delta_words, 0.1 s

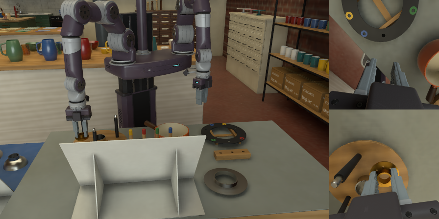R -360 544 1045, -1 100 -1, -100 -1 -8, 27. L 178 476 1254, 0 100 1, -66 1 -75, 31. Base. Camera 645, 0 38 92, 100 1 0

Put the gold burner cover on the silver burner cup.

R right 35 up 9 away 39 tipaway 1 close 27 L right 0 tipaway 0 B500500500
